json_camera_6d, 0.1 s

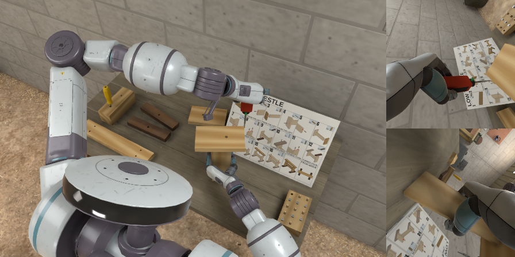R 119 97 1340, 23 -75 63, -97 -14 20, 24, tips 21 28 150, 30 80 151, 7 66 151. L 190 -117 1161, 14 -10 98, -99 -10 13, 35, tips 22 -30 153, 29 -85 154, 6 -85 154. Base. Camera 1222, -4 -64 -77
{"right": {"position": [0.119, 0.097, 1.340], "rotation": [0.059, 0.652, 0.756, -0.971, -0.139, 0.195], "gripper": 0.024, "thumb": [0.021, 0.028, 0.150], "index": [0.030, 0.080, 0.151], "middle": [0.007, 0.066, 0.151]}, "left": {"position": [0.190, -0.117, 1.161], "rotation": [-0.081, 0.991, 0.110, -0.986, -0.095, 0.134], "gripper": 0.035, "thumb": [0.022, -0.030, 0.153], "index": [0.029, -0.085, 0.154], "middle": [0.006, -0.085, 0.154]}, "base": [0.000, 0.000, 0.000]}

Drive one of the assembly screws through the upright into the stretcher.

{"right": {"position": [0.119, 0.097, 1.340], "rotation": [0.063, 0.650, 0.757, -0.971, -0.136, 0.198], "gripper": 0.010, "thumb": [0.025, 0.071, 0.135], "index": [0.029, 0.066, 0.148], "middle": [0.007, 0.056, 0.148]}, "left": {"position": [0.229, -0.088, 1.137], "rotation": [-0.149, 0.981, 0.123, -0.965, -0.172, 0.201], "gripper": 0.020, "thumb": [0.028, -0.080, 0.131], "index": [0.029, -0.051, 0.142], "middle": [0.007, -0.068, 0.147]}, "base": [0.000, 0.000, 0.000]}
